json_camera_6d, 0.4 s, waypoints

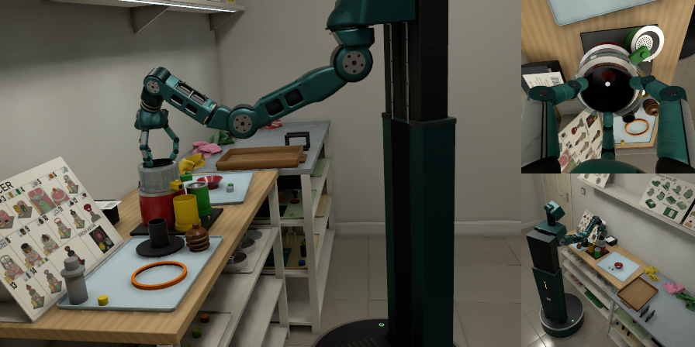R -315 -47 1531, 10 96 26, 68 13 -72, 72, tips 0 -43 152, 39 23 152, -39 22 152. Base. Camera 1320, -9 -96 -26
{"arm": {"position": [-0.315, -0.047, 1.531], "rotation": [0.723, -0.249, 0.645, 0.685, 0.129, -0.717], "gripper": 0.072, "thumb": [0.000, -0.043, 0.152], "index": [0.039, 0.023, 0.152], "middle": [-0.039, 0.022, 0.152]}, "base": [0.000, 0.000, 0.000]}

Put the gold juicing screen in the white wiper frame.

{"arm": {"position": [-0.315, -0.044, 1.532], "rotation": [0.723, -0.249, 0.645, 0.685, 0.130, -0.717], "gripper": 0.057, "thumb": [0.000, -0.037, 0.151], "index": [0.026, 0.016, 0.149], "middle": [-0.025, 0.015, 0.149]}, "base": [0.000, 0.000, 0.000]}
